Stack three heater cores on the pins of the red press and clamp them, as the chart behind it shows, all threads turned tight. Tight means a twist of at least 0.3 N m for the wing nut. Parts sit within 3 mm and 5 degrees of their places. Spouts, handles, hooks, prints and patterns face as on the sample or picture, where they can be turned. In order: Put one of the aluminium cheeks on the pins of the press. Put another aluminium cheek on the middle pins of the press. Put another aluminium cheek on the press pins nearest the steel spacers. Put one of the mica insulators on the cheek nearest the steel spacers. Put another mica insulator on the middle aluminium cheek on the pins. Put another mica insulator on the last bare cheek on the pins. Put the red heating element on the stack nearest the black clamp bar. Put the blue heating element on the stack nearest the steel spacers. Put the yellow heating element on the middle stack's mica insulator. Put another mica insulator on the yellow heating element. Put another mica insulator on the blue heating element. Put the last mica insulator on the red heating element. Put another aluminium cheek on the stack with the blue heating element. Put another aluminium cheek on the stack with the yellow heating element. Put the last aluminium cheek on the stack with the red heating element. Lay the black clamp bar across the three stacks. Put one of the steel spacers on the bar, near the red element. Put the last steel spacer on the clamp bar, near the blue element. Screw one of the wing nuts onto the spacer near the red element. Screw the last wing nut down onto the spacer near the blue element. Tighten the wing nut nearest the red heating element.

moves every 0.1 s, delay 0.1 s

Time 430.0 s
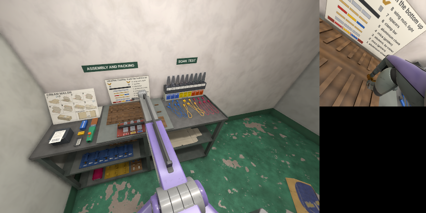C539 R458677473500600500486500599000t515536622i516562622m507534577r492529570l483531562e472626422

R507500459500491500500
R508501450500489500500
R509501445500488500500
R509501442500488500500t501505498i501495499r499500498l501500500
R509501444499488500500t501507498i501494499m500499498r499500497l501500499
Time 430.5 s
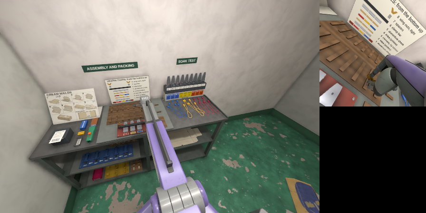C539 R461678451500600501470499595000t515536622i516562622m507534577r492529570l483531562e479627404

R508502450499489501500i501493499m500499496l501500498
R507503458499490500500t501508497i501492498m500499496r500500496l501500497
R505505471499493500500t501510497i501491498m500499496r500500496
R503506482499496500500m500500497r500500496l501500498
R501507492t501506498i501495499
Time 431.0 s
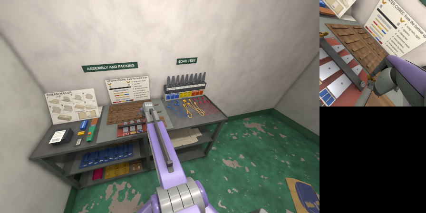C538 R464680431500600500456500590000t515536622i516561622m507532572r492529566l483531558e487629383

R501506497t500503499i500498500m500500501r500500499l501500501
R500505500t501504499m500500504r500501501l501500503
R500504500m500500505r500501502l501500504
R500503500m500501504r499500502l500500504
hold
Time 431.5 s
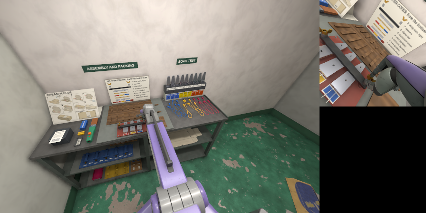C539 R464683430500600500455500589000t516536622i516561622m507533576r492530568l483531560e487631383

hold
hold
R500500499t500504498m500500501r500501500l501501502
R500502498
R500503498
R500503498
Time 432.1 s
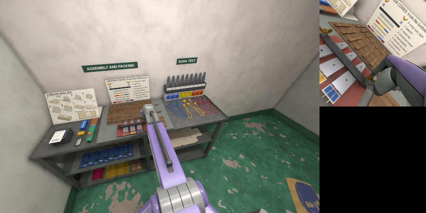C539 R464684430500600500455500589000t516536622i516561622m507533578r492530570l483531562e487632382

R500503499
R500503500500501500500
R500502500500508500500
R500500500500515500500
R501499500501520500500
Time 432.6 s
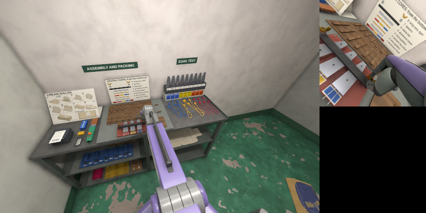C539 R464685430500600500461500592000t515536622i516561622m507533578r492530570l483531562e486633382

R501499501501521500500
R502499501500522500500
R502499501500524500500
R502499500500536499500
R500500500500550499500
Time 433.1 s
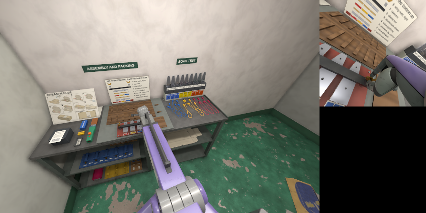C538 R465685430500600500505500600000t515535622i516561622m507533578r492530570l483531562e476633379

R500499500500559499500t501505499
R500499500501557499500t502506498i501495499m500500499r500499498l501500500
R501499500501538499500t503508498i501494499m500500498r500499497l501500499
R501499500t503509497i501493498m500499496r500499496l501500498
R501499500499504500500t503510497m500499496r500499496l501500497
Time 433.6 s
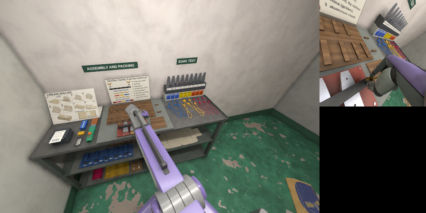C538 R462682432500600501569499572000t514535622i516561622m507533576r492529568l483531561e457630387

Rt503511496i501493498m500499496r500500496
Rm500500496r500500496l501500498
Rt501505498i500496499m500500499r500500499l501500500
R500498499t500499500i499500500m500500502r500500502l500500501
R499497499i500501500l500500502
R498496499t500499500
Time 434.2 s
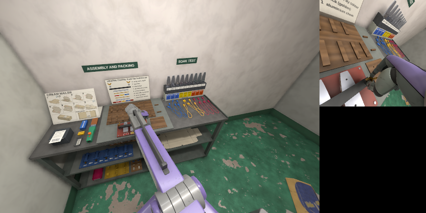C538 R462682432500600500570500572000t514534622i516562622m507532573r492529567l483531558e457630387

R498496499i500501500
R497496498t500498500i500501500
R498497496t500495500i500505500m500500501l500500501
R500498493500498500500t501488500i500511501m500501507r500500503l500500506
R502499490500497500500t501487500i499514501m500502507r500500505l500501505
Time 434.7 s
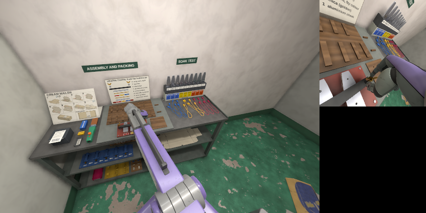C539 R463683429500600500570500572004t514531622i516566622m507533575r492529568l482531560e458632384

R503499488500497500500m500502506r499500505l500501505
R503500487500497501500i499504500m499503505r499501503l500502504
R502500488500497501500m499501503r499501503l500501503
R500500489500497500500m500501503r500501503
R499499489500497500500m500501502r500501503l500500502
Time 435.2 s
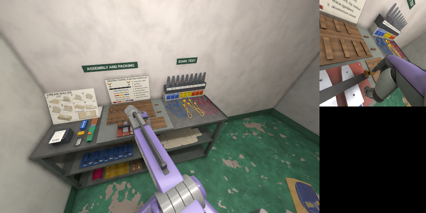C539 R464683424500600500566500575023t515519622i515579623m506536583r491530575l482532567e460632379

R497499490500497500500m500501502
R496499492i500496500m500500502l500500503
R494499494500498500500
R494499495500497500500i500495500m500500501
R493500497500496500500i500494500
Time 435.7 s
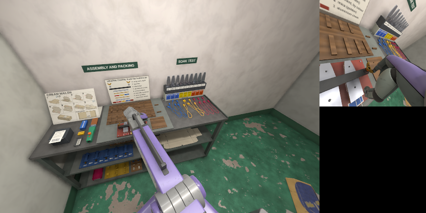C539 R462683420500600500563500578024t515519622i515580623m506536587r491531578l482532570e460632374

R493500499500497500500
R492500502500497500500
R493499503500497500500i501496500
R493499505500497500500i501496500
R494499506500497500500
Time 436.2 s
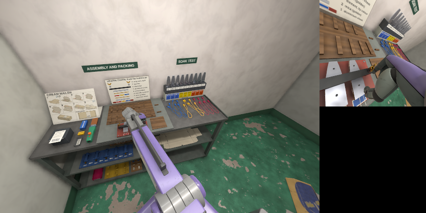C538 R459683420500600500559499581023t515519622i514576623m506536587r491531578l482532570e458632374

R495500508500497500500
R497500509500497500500i501500500
R499500510500497501500i501502500
R501499510500496501500i501504500
R503499509500496500500i500505500
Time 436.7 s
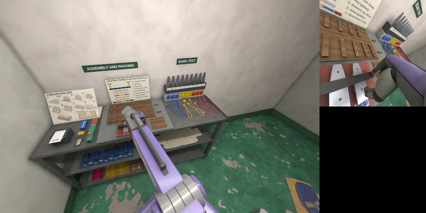C538 R454680426500600500555500584020t515519622i515572623m506536587r491531578l482532570e455629379

R504499508500497500500i500506500
R505500508500497500500
R507500507500497500500i499507500
R509499504500497500500i499507500
R509499502500497500500
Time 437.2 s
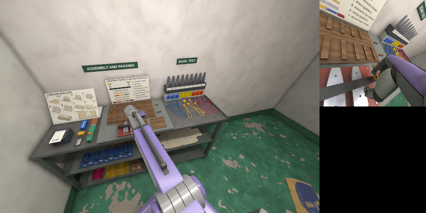C538 R456681431500600500549500587022t515519622i516576623m506536587r491531578l482532570e458629383

R510499500501497500500i499505500
R510500499501497500500
R510499496500497500500
R510499495i499501500
R509499493500498500500i499499500
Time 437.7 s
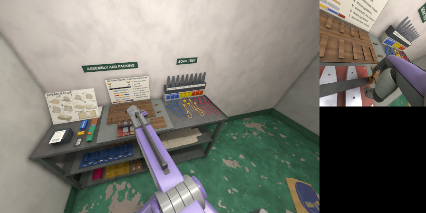C538 R460680430500600500545500590025t515519622i515581623m506536587r491531578l482532570e463629381

R508500492500497500500i499498500
R507500490500497500500i499498500
R506499490500497500500i499497500
R504499489500497500500
R502499489500497500500i500496500
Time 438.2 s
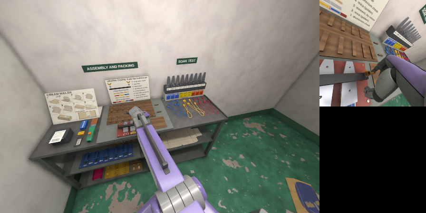C539 R466684424500600500541500591025t515519622i515581623m506536587r491531578l482532570e468632375

R500500490500497500500i500495500
R498500491
R497499492500497500500i500494500
R495499493500497500500
R494499495500497501500i501494500
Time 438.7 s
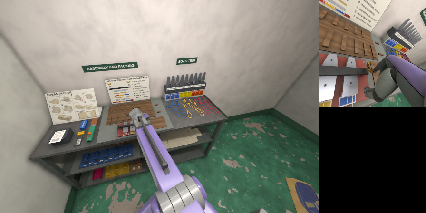C539 R465684420501600500536499593024t515519622i514579623m506536587r491531578l482532570e469632369

R493500497500497501500
R492500499500497500500
R492500501500497500500
R492499503500497500500
R493499504500497500500
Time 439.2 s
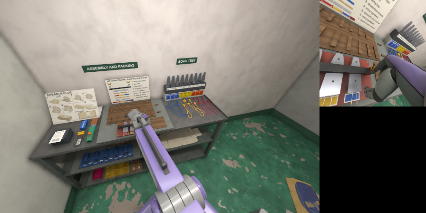C538 R462684419500600500532500595022t515519622i515576623m506536587r491531578l482532570e468632369

R493499506500497500500i501499500
R494500507500497500500i501501500
R495500509500496500500
R497500509500496500500i500504501
R500499509500497500500i500505501
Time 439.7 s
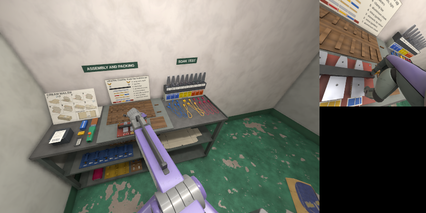C538 R458684422501600500527500596020t515519622i516573623m506536587r491531578l482532570e466632373

R502499509500497500500i500505500
R503499509500497501500i500506500
R504499508500497501500
R506500506500497500500i499506500
R508500505500497500500i499506499
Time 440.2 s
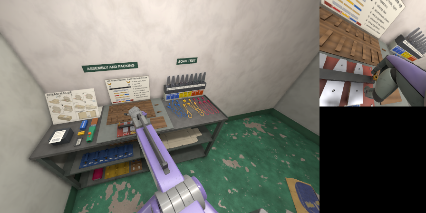C538 R457681428500600500522500598022t515519622i516575623m506536587r491531578l482532570e465629378

R509500503500497500500
R510499502500497500500
R511499500500497500500
R511499498500498500500i499502499
R511500495500497500500
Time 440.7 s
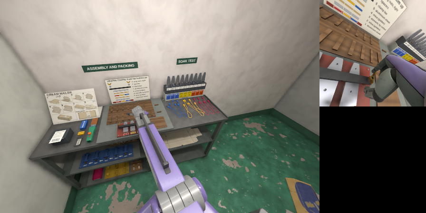C538 R461681430500600500517500599024t515519622i515579623m506536587r491531578l482532570e470629379

R510500494501497500500
R509499493501497500500i499500499
R508499492500498500500i499498500
R506499493500498500500i499497500
Ri499496500
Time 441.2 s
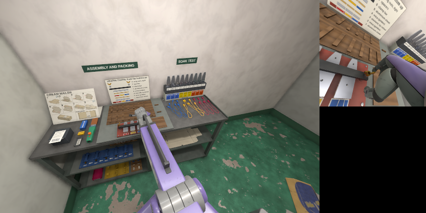C539 R467684425500600500512500599025t515519622i515582622m506536587r491531578l482532570e477632373

R502499498i500495500
hold
Ri500495500
Ri500495500
R501499498i500495501
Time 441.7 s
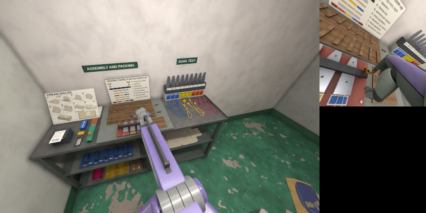C539 R468684424500600501511499599024t515519622i515579622m506536587r491531578l482532570e478632372

R502499494500499500500i500495501
R502500492500497500500
R501500490500497500500
R499500491500497500500
R497499491499497500500i501496500
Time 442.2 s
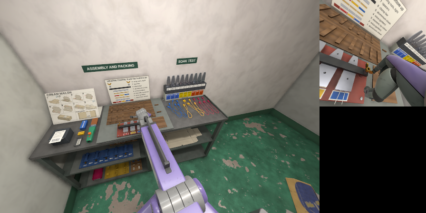C539 R468684421500600501508499600023t515519622i514577623m506536587r491531578l482532570e479632369

R496499493499497500500
R495499495500497500500
R493500497500497500500i501498499
R492500498500497500500
R492500500500497501500i500500499
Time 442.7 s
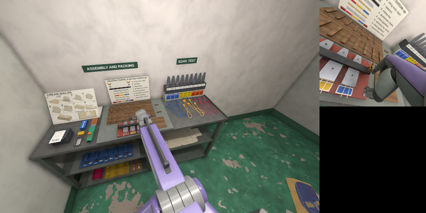C539 R466684419501600500503500600022t515519622i515575623m506536587r491531578l482532570e478632368

R491499501500497501500
R491499503500497500500i500501500
R492499505500497500500i501502500
R493500507500496500500i501503501
R494500508500496500500
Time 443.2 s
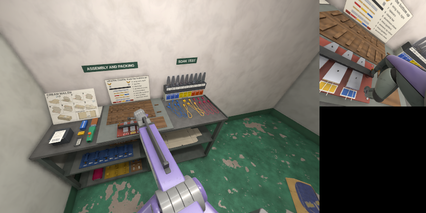C538 R462684420500600500499500600021t515519622i515574622m506536587r491531578l482532570e476632370

R496500508500497500500i500504501
R498499508500497500500i500504500
R500499509500497500500i500505500
R502499509500497500500i499506500
R504500508500497501500i499507500
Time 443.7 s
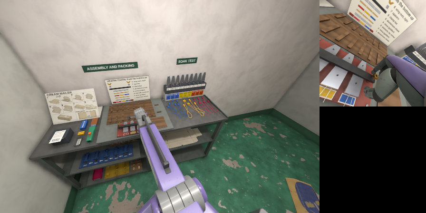C538 R460684424501600500493500600022t515519622i516575623m506536587r491531578l482532570e476632374

R506500507501497501500
R508500506501497500500
R508499504500497500500
R510499503500497500500
R511499501500497500500i499500500
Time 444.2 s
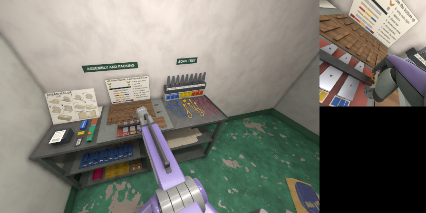C538 R463684427500600500488500599024t515519622i515580623m506536587r491531578l482532570e480632376

R512500499500497500500i499499500
R511500497
R511500496500498500500i499498499
R510499495500497500500
R509499494500497500500i499497499
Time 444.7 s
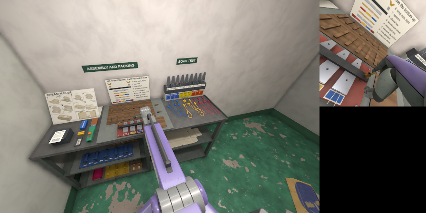C539 R468684427500600500484500599024t515519622i515580623m506536587r491531578l482532570e484632376

R508499492500497500500i500497500
R506499491500497500500i500496500
R504499491500497500500
R502500491500497500500i500495500
R500500492500497500500
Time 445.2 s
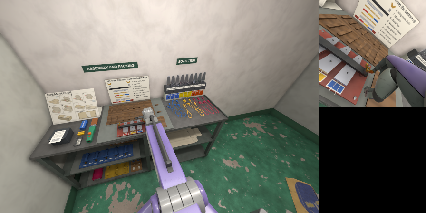C539 R471684423500600500478500598024t515519622i514580622m506536587r491531578l482532570e488632372

R498499492500497500500i500494500
R496499493500497500500
R495499494500497500500i501495500
R493499495500497500500i501496501
R492499497500497500500
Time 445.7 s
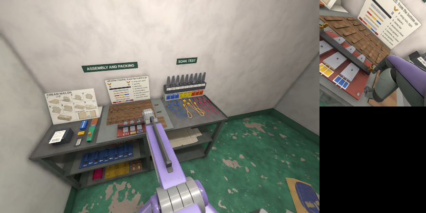C539 R469684420500600500473500596023t515519622i514577623m506536587r491531578l482532570e487632370

R491500498500497500500i501497500
R491500500500497500500
R490500502500497500500i502500500
R490500504500497500500
R491500506500497501500i501504500
